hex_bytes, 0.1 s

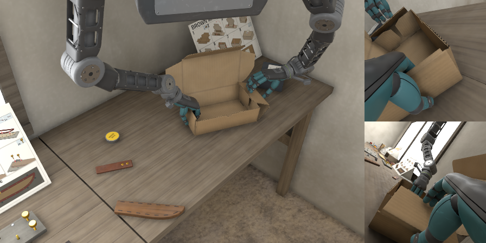R 322 878 1224, -59 79 -19, -75 -62 -24, 65, tips 15 8 125, 21 87 125, 4 88 125, -12 90 121. L 40 950 1122, 0 100 1, -95 0 -31, 5, tips 16 -36 124, 20 -56 124, 4 -56 123, -12 -56 122. Base. Camera 966, 1 65 76, 100 -1 0

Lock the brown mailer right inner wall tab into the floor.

80584682D8B18078025B480080080080081A8008008168008007EF800800800800800800800FFF800800800800800800800800800800800800800800800
